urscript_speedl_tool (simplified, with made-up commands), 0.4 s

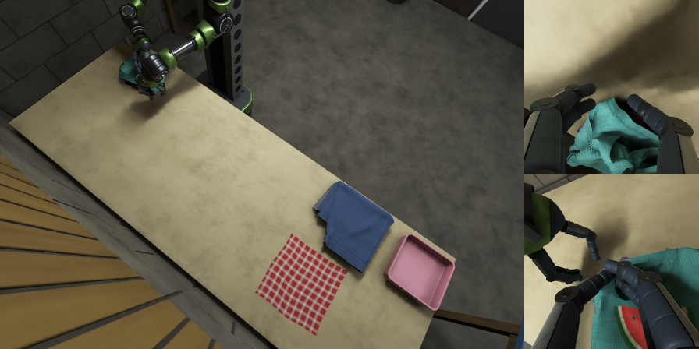R -495 1011 893, -9 64 -76, -88 30 36, 0, tips 0 -4 145, 12 -1 146, -12 3 148. L -437 1068 810, -2 97 24, -97 4 -25, 42, tips 0 30 146, 12 -29 147, -12 -29 146. Base. Camera 1113, 8 93 35, 100 -8 0

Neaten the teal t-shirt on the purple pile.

right: speedl(in_tool([0.000, 0.000, 0.000, 0.00, 0.00, 0.00]), a=5)
right: rq_move(255)
right: set_thumb([0.000, 0.000, 0.000])
right: set_index([0.000, 0.000, 0.000])
right: set_middle([0.000, 0.000, 0.000])
left: speedl(in_tool([-0.010, 0.003, 0.020, 0.00, 0.00, 0.00]), a=5)
left: rq_move(170)
left: set_thumb([0.000, 0.000, 0.000])
left: set_index([0.000, 0.000, 0.000])
left: set_middle([0.000, 0.000, 0.000])
set_base([0.000, 0.000, 0.000])
